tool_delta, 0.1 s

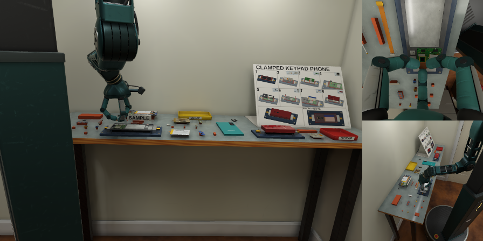R -234 251 850, 0 100 0, -48 0 -88, 13, tips 0 -15 137, 14 8 137, -12 7 137. Base. Camera 296, 1 28 96, 100 -3 0

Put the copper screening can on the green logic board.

R499500505500500500487t500503498i494497496m504498497 B500500500
